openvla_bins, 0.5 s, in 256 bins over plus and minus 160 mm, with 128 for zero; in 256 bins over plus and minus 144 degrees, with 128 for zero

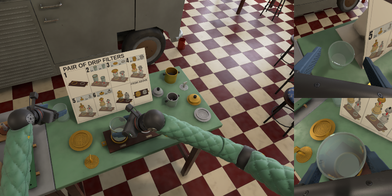R -131 133 973, -76 21 62, 29 -74 61, 78. L -433 52 998, 18 -15 97, 96 26 -14, 90. Base. Camera 945, 5 -63 -78

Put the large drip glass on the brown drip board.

127 134 136 128 128 128 162 130 138 169 128 128 128 209 128 128 128
